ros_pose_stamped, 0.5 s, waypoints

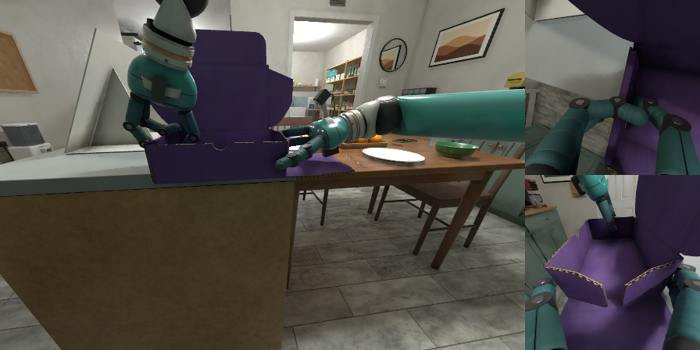R 527 -96 161, 5 96 -28, 100 -5 0, 126, tips 0 -83 141, 12 83 141, -12 81 142. L 539 119 177, 31 37 -87, 12 -93 -35, 1, tips 0 31 143, 12 22 97, -12 3 136. Base. Camera 192 -16 251, 91 -16 -38, -17 -98 0
right_pose: {position: {x: 0.5272, y: -0.0955, z: 0.1612}, orientation: {x: -0.578, y: -0.551, z: -0.436, w: 0.414}}
right_gripper: {position: 0.1261}
right_thumb: {thumb_x: 0.0000, thumb_y: -0.0827, thumb_z: 0.1408}
right_index: {index_x: 0.0115, index_y: 0.0832, index_z: 0.1412}
right_middle: {middle_x: -0.0115, middle_y: 0.0812, middle_z: 0.1422}
left_pose: {position: {x: 0.5394, y: 0.1189, z: 0.1767}, orientation: {x: -0.968, y: -0.031, z: -0.165, w: 0.188}}
left_gripper: {position: 0.0008}
left_thumb: {thumb_x: 0.0000, thumb_y: 0.0306, thumb_z: 0.1427}
left_index: {index_x: 0.0115, index_y: 0.0220, index_z: 0.0975}
left_middle: {middle_x: -0.0115, middle_y: 0.0034, middle_z: 0.1359}
base: {forward: 0.0000, left: 0.0000, turn_left: 0.000}

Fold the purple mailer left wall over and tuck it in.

right_pose: {position: {x: 0.5287, y: -0.0955, z: 0.1600}, orientation: {x: -0.578, y: -0.552, z: -0.435, w: 0.415}}
right_thumb: {thumb_x: 0.0000, thumb_y: -0.0832, thumb_z: 0.1409}
right_index: {index_x: 0.0115, index_y: 0.0813, index_z: 0.1420}
right_middle: {middle_x: -0.0115, middle_y: 0.0824, middle_z: 0.1416}
left_pose: {position: {x: 0.5412, y: 0.1189, z: 0.1760}, orientation: {x: -0.968, y: -0.032, z: -0.165, w: 0.187}}
left_gripper: {position: 0.0000}
left_thumb: {thumb_x: 0.0000, thumb_y: 0.0270, thumb_z: 0.1424}
left_index: {index_x: 0.0115, index_y: 0.0270, index_z: 0.0978}
left_middle: {middle_x: -0.0115, middle_y: 0.0097, middle_z: 0.1323}
base: {forward: 0.0001, left: -0.0001, turn_left: 0.000}
